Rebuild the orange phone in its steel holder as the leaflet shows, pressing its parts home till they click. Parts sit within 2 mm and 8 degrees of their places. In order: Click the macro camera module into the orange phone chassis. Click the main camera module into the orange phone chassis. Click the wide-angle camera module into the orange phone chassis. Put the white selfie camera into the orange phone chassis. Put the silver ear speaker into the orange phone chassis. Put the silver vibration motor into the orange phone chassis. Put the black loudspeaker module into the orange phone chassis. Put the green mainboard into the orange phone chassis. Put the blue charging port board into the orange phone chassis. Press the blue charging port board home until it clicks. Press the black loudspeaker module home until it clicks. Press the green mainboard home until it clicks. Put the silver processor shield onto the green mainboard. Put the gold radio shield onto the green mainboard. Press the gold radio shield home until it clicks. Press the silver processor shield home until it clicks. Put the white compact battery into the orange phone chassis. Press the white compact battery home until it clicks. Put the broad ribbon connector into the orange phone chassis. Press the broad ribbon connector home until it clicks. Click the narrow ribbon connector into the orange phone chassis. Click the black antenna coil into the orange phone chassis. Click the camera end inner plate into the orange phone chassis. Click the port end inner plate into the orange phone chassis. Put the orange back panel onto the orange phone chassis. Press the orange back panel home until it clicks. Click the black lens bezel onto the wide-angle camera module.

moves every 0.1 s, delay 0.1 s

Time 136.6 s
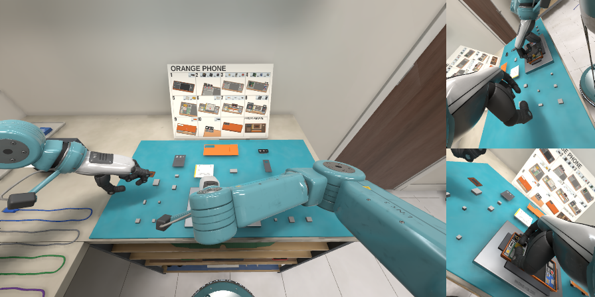C546 R488607300491600500501500600001t518534606i518557607m507544567e561574295 L439592304500600500409500458013t518473606i517433608m507457574e366543245 E500546

Rm500499501
Rt500501500i500499500
Ri500499500m500500501
Rt500499500i500501500m500501499
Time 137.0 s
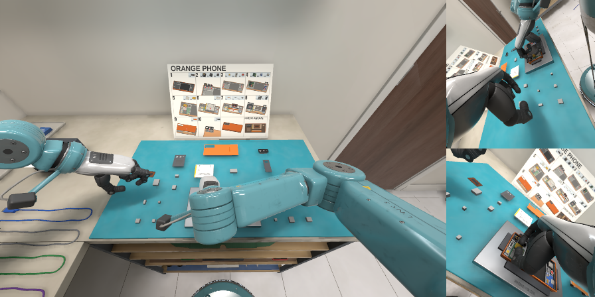C546 R488607300491600500501500600001t518534607i519557607m507544568e561574295 L439592304500600500409500458013t518473606i517433608m507457574e366543245 E500546

Ri500502500m500501499
Rt500497500i500503500
Rt500498500i499505500m500500502
Rm500499505
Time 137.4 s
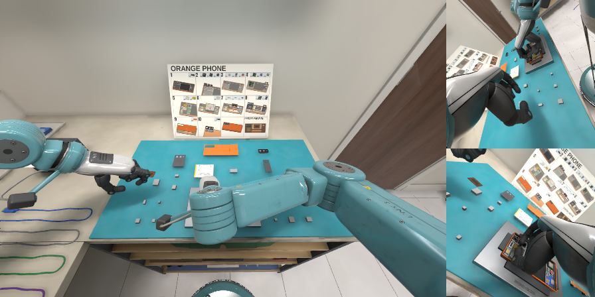C546 R488607300491600500501500600004t518532607i519559608m507545567e561574295 L439592304500600500409500458013t518473606i517433608m507457574e366543245 E500546

hold
Rm500499504
hold
Rm499500502
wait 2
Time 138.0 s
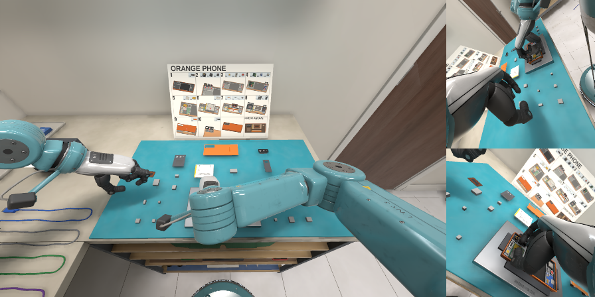C546 R488607300491600500501500600006t518532607i518563608m506543573e561574295 L439592304500600500409500458013t518473606i517433608m507457574e366543245 E500546

R500493500e500490505
R500486500e499481509
R500483500e498477510
R500485499e498478509
